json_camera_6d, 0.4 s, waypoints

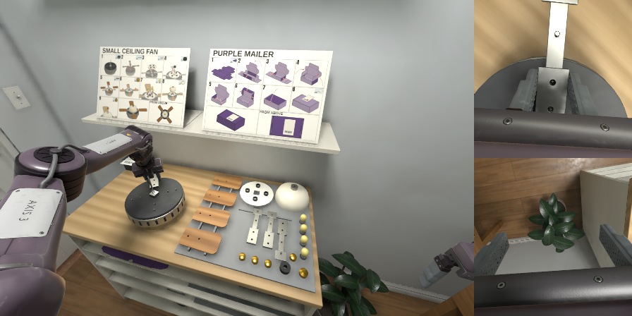R 461 274 375, 0 83 56, -95 -18 26, 110. L -382 97 839, -12 59 80, 94 -20 29, 35. Base. Head 19 34. Camera 1493, 0 -82 -57
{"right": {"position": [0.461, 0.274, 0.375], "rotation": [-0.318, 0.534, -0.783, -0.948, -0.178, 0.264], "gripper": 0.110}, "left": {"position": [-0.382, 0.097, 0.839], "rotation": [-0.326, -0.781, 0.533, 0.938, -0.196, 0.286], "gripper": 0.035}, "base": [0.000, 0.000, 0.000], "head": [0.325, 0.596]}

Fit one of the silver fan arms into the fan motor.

{"right": {"position": [0.461, 0.273, 0.375], "rotation": [-0.319, 0.535, -0.782, -0.948, -0.178, 0.264], "gripper": 0.110}, "left": {"position": [-0.382, 0.100, 0.842], "rotation": [-0.325, -0.781, 0.533, 0.938, -0.196, 0.286], "gripper": 0.051}, "base": [0.000, 0.000, 0.000], "head": [0.325, 0.597]}
